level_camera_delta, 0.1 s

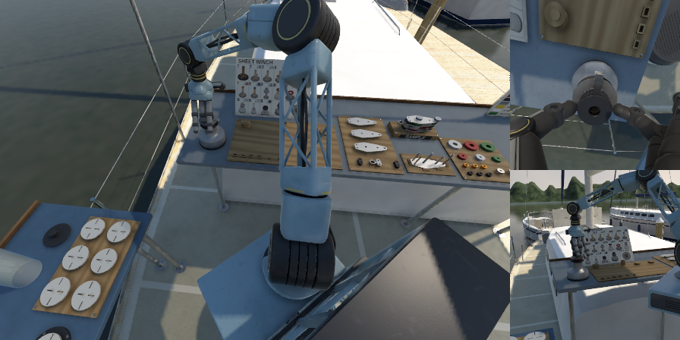R -225 610 795, -1 100 0, 2 0 -100, 58, tips 0 -42 166, 30 124 157, 0 40 168, -30 125 157. Base. Camera 771, 0 79 61, 100 0 0

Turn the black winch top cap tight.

R500501500500500500496t500503496i500500500m500497496r500500500 B500500500
